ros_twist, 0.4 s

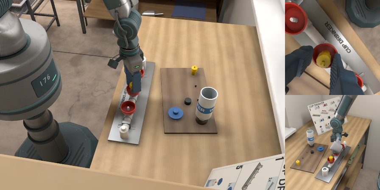R 495 68 95, 1 0 -100, -69 73 -1, 37. Base. Camera 763 -561 795, -22 62 -75, 94 33 0

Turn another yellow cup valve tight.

twist: {linear: {x: -0.011, y: -0.032, z: 0.000}, angular: {x: -0.02, y: 0.01, z: 2.17}}
gripper: {position: 0.037}
cmd_vel: {linear: {x: 0.000, y: 0.000}, angular: {z: 0.000}}
